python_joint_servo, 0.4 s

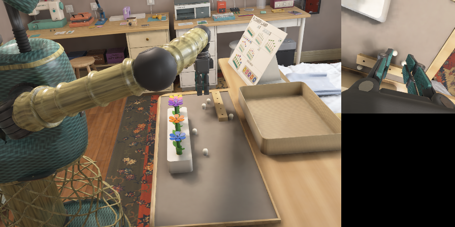R joints 110 17 78 96 109 83 -109, 701 109 101, -1 -1 -100, -7 100 -1, 36. Torso joints 506. Base. Camera 616 -1110 673, -4 87 -49, 100 0 -9
arm.servo_j([1.923, 0.304, 1.364, 1.677, 1.902, 1.453, -1.895])
arm.gripper.move(0.036)
torso.move(0.506)
base.move(0.000, 0.000, 0.000)

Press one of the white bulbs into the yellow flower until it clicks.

arm.servo_j([1.883, 0.241, 1.351, 1.616, 1.868, 1.421, -1.827])
arm.gripper.move(0.032)
torso.move(0.505)
